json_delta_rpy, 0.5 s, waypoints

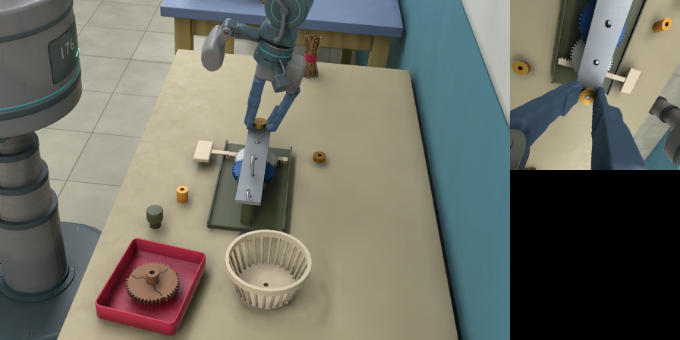R 560 -105 79, -19 -1 -98, -98 -4 19, 23. Camera 656 -1173 771, -7 80 -60, 99 12 5

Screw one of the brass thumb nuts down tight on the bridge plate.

{"arm": {"position": {"x": 6.7, "y": 11.4, "z": -0.3}, "rotation": {"roll": 0.4, "pitch": -0.3, "yaw": -68.3}, "grip": 0.00}}
